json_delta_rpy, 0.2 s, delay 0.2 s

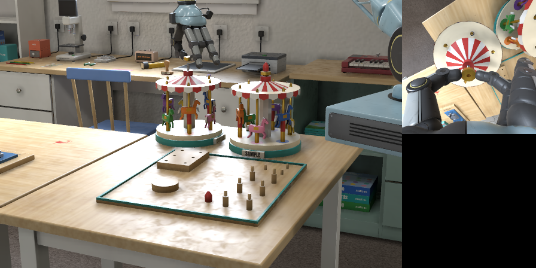R 875 -2 268, -3 0 -100, -99 14 2, 26, tips 0 -27 158, 30 109 169, 0 23 160, -30 100 174. Base. Camera -646 1410 575, 70 -67 -26, -70 -72 -1

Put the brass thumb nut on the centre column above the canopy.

{"arm": {"position": {"x": 0.1, "y": -0.1, "z": -4.0}, "grip": 0.08}}
